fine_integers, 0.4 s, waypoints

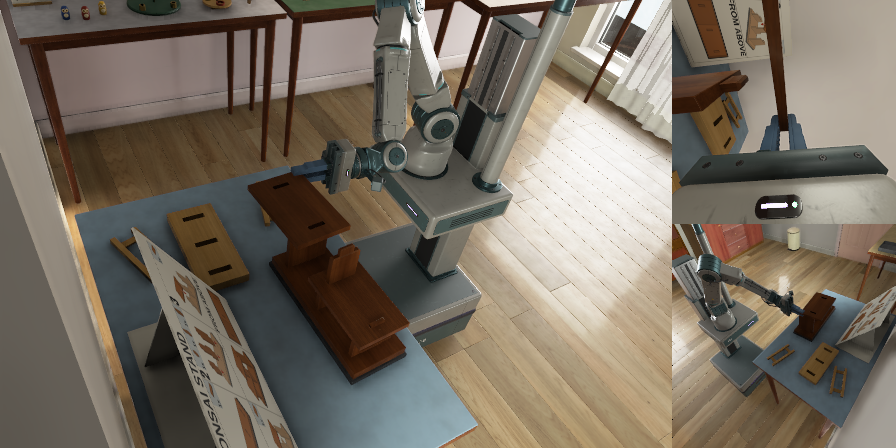R 592 195 234, 100 -3 1, -1 -1 100, 11. Base. Camera 1017 955 939, -42 -59 -69, -87 47 14
59195,19537,23421,12273,11703,11999,1103,0,0,0

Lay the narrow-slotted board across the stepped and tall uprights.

53345,23390,22315,12493,11256,11766,16,0,0,1
